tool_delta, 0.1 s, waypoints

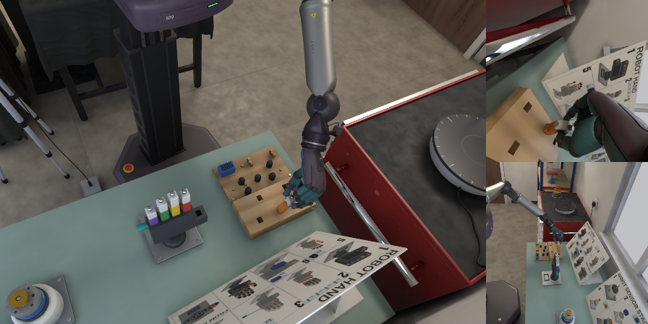R 203 752 382, -53 80 -28, 46 -1 -89, 10, tips 16 29 124, 15 66 125, 6 43 74, -10 40 66, -22 39 59. Base. Camera 839, 9 84 54, 99 -11 0

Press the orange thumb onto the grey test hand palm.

R500500500500500500496t499502500i500498500m500500500r500500500l500500499 B500500500
